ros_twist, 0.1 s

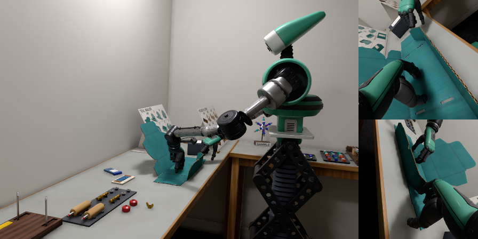R 380 -151 831, 22 -2 -98, 69 71 14, 48, tips 15 3 124, 15 89 125, 6 44 75, -10 40 66, -21 39 60. L 486 74 817, 2 0 -100, 2 100 0, 50, tips 14 -14 124, 24 -80 125, 7 -79 125, -10 -40 66, -22 -39 59. Base. Camera 128 1681 1292, 22 -97 -14, -97 -23 5

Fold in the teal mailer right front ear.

right_twist: {linear: {x: 0.057, y: 0.090, z: 0.031}, angular: {x: 0.52, y: 0.61, z: 0.13}}
right_gripper: {position: 0.049}
right_thumb: {thumb_x: 0.000, thumb_y: 0.000, thumb_z: 0.000}
right_index: {index_x: 0.000, index_y: 0.000, index_z: 0.000}
right_middle: {middle_x: 0.000, middle_y: 0.000, middle_z: 0.000}
right_ring: {ring_x: 0.000, ring_y: 0.000, ring_z: 0.000}
right_little: {little_x: 0.000, little_y: 0.000, little_z: 0.000}
left_twist: {linear: {x: 0.000, y: 0.000, z: 0.000}, angular: {x: 0.00, y: 0.00, z: 0.00}}
left_gripper: {position: 0.047}
left_thumb: {thumb_x: 0.000, thumb_y: 0.000, thumb_z: 0.000}
left_index: {index_x: 0.000, index_y: 0.000, index_z: 0.000}
left_middle: {middle_x: 0.000, middle_y: 0.000, middle_z: 0.000}
left_ring: {ring_x: 0.000, ring_y: 0.000, ring_z: 0.000}
left_little: {little_x: 0.000, little_y: 0.000, little_z: 0.000}
cmd_vel: {linear: {x: 0.000, y: 0.000}, angular: {z: 0.00}}
